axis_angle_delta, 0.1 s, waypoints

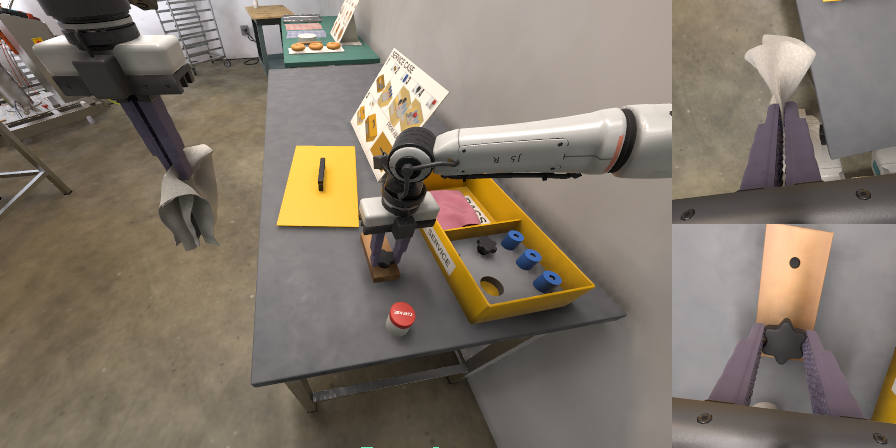R 458 -108 49, 1 0 -100, 16 -99 0, 38. L 469 243 273, 0 0 -100, 5 -100 0, 4. Base. Head 0 48. Camera 149 0 503, 67 0 -74, 0 -100 0

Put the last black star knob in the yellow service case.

right position: 0.0 0.0 3.2; rotation: -0.64 0.75 -0.18 0.4; gripper: 0.0
left position: 0.0 0.0 0.0; rotation: 0.50 0.63 -0.60 0.5; gripper: 0.0
base: 0.0 0.0 0.0
head: 0.3 0.0
